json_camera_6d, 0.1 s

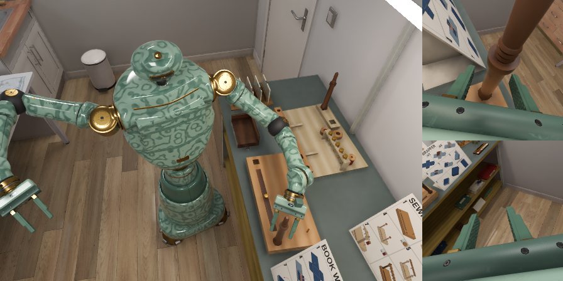R -507 241 832, 66 75 5, -66 61 -44, 46. L 256 332 1020, -31 95 3, -91 -31 29, 59. Base. Camera 1173, -4 -62 -79
{"right": {"position": [-0.507, 0.241, 0.832], "rotation": [0.358, -0.255, -0.898, -0.662, 0.609, -0.437], "gripper": 0.046}, "left": {"position": [0.256, 0.332, 1.020], "rotation": [-0.285, -0.060, -0.957, -0.907, -0.306, 0.290], "gripper": 0.059}, "base": [0.000, 0.000, 0.000]}

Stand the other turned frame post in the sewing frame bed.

{"right": {"position": [-0.507, 0.241, 0.832], "rotation": [0.358, -0.255, -0.898, -0.662, 0.609, -0.437], "gripper": 0.046}, "left": {"position": [0.264, 0.306, 1.019], "rotation": [-0.285, -0.060, -0.957, -0.907, -0.307, 0.289], "gripper": 0.059}, "base": [0.000, 0.000, 0.000]}
